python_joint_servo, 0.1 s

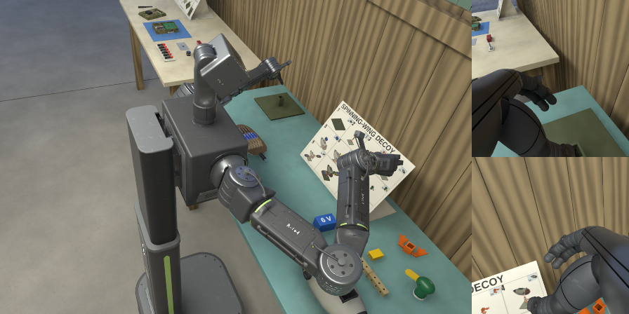R joints 75 73 -61 129 43 -59 119, 546 -228 1168, 56 60 -57, 78 -61 13, 45, tips 13 12 105, 20 69 105, 5 69 105, -8 34 55, -17 33 50. L joints 47 41 -14 61 6 -69 94, 658 565 966, 58 -1 -82, -1 -100 0, 50, tips 12 -7 104, 20 -70 105, 6 -70 105, -8 -34 55, -18 -33 50. Torso joints 728. Base. Camera -249 -780 1888, 35 65 -67, 91 -40 8
right.servo_j([1.315, 1.282, -1.068, 2.254, 0.747, -1.036, 2.068])
right.gripper.move(0.045)
right.move_thumb(0.013, 0.012, 0.105)
right.move_index(0.020, 0.069, 0.105)
right.move_middle(0.005, 0.069, 0.105)
right.move_ring(-0.008, 0.034, 0.055)
right.move_little(-0.017, 0.033, 0.050)
left.servo_j([0.821, 0.709, -0.243, 1.061, 0.105, -1.201, 1.632])
left.gripper.move(0.050)
left.move_thumb(0.012, -0.007, 0.104)
left.move_index(0.020, -0.070, 0.105)
left.move_middle(0.006, -0.070, 0.105)
left.move_ring(-0.008, -0.034, 0.055)
left.move_little(-0.018, -0.033, 0.050)
torso.move(0.728)
base.move(0.000, 0.000, 0.000)

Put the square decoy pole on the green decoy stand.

right.servo_j([1.284, 1.331, -1.132, 2.248, 0.788, -1.050, 1.796])
right.gripper.move(0.051)
right.move_thumb(0.013, 0.007, 0.105)
right.move_index(0.020, 0.071, 0.106)
right.move_middle(0.005, 0.071, 0.105)
right.move_ring(-0.009, 0.034, 0.056)
right.move_little(-0.018, 0.033, 0.050)
left.move_thumb(0.012, -0.008, 0.104)
left.move_index(0.019, -0.070, 0.105)
left.move_middle(0.006, -0.070, 0.106)
left.move_ring(-0.008, -0.034, 0.056)
